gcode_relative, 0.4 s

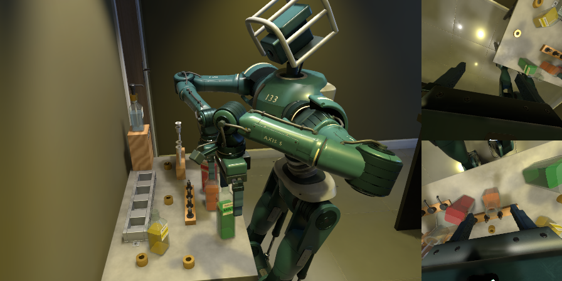R 302 -44 174, -1 0 -100, 20 98 0, 80. L 338 343 333, 0 -1 -100, 0 -100 1, 110. Base. Camera 520 992 821, -19 -88 -45, -97 22 -3

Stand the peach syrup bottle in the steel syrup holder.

T1 G91 G1 X0.9 Y-0.1 Z-29.2
